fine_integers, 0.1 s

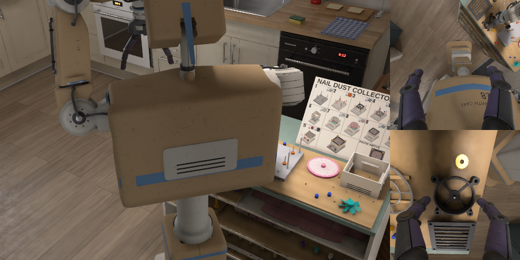R 433 -229 49, 0 0 -100, -69 73 0, 95, tips 0 -58 147, 0 54 148. L 275 72 558, 0 0 -100, 0 -100 0, 126, tips 0 75 146, 0 -74 147. Base. Camera -966 200 1148, 81 -18 -56, -23 -97 -2
43317,-22864,4866,11569,-29174,-55,9536,0,-5826,14743,0,5369,14844,27474,7218,55839,-31395,0,38,12610,0,7457,14601,0,-7404,14655,0,0,0

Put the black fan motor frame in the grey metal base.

43390,-22848,3561,11589,-29189,-29,10956,0,-6361,14591,0,6259,14679,27458,7209,55839,-31397,1,40,12610,0,7457,14601,0,-7404,14655,6,2,0
